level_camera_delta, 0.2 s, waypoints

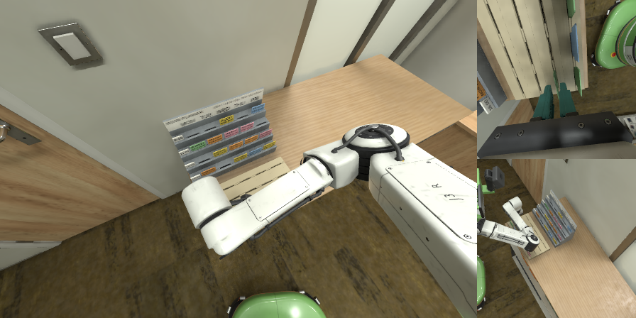R -62 532 73, 0 100 0, 44 0 -90, 16. Base. Head -4 62. Camera 595, 0 88 47, 100 0 0

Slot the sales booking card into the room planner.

R500512500500500500500 B500500500 E500500
